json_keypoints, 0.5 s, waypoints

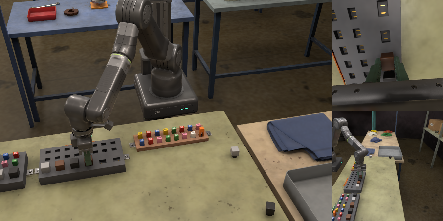R 509 -393 63, 0 0 -100, 100 -1 0, 25. Base. Camera 1478 -339 971, -78 18 -60, 23 97 0
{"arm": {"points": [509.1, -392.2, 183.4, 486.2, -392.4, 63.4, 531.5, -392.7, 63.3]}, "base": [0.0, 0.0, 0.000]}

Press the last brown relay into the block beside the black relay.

{"arm": {"points": [509.7, -393.1, 181.8, 481.4, -392.1, 61.8, 537.7, -392.5, 61.8]}}
